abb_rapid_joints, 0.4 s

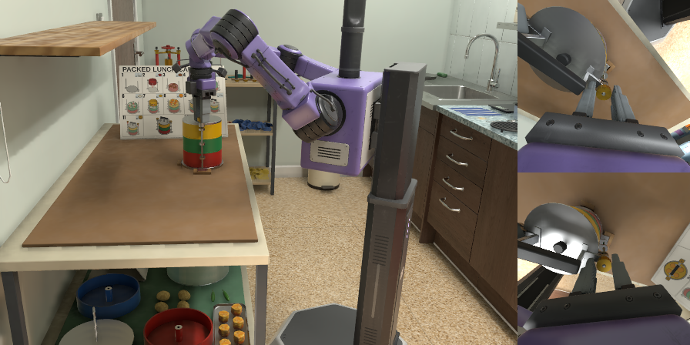R joints 107 10 90 67 61 123 -46, 548 -4 189, 0 1 -100, 87 -49 0, 30. L joints 145 29 47 102 -18 -90 137, 468 132 187, 0 0 -100, -88 48 0, 30. Torso joints 657. Base. Camera -309 1432 536, 38 -86 -33, -91 -41 2
T_ROB_R: MoveAbsJ [106.7,10.2,90.4,67.0,61.4,122.8,-45.6], vmax, fine, tool0;
T_ROB_R: g_MoveTo 30.2;
T_ROB_L: MoveAbsJ [145.4,28.7,47.1,102.3,-18.2,-90.2,136.6], vmax, fine, tool0;
T_ROB_L: g_MoveTo 30.2;
Set_torso [657.0];
Set_base [0.0,0.0,0.0];

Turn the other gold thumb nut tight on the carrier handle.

T_ROB_R: MoveAbsJ [105.7,10.1,91.9,67.0,59.0,124.2,-24.4], vmax, fine, tool0;
T_ROB_R: g_MoveTo 14.9;
T_ROB_L: MoveAbsJ [141.0,32.1,52.8,102.4,-21.6,-94.3,119.4], vmax, fine, tool0;
T_ROB_L: g_MoveTo 12.2;
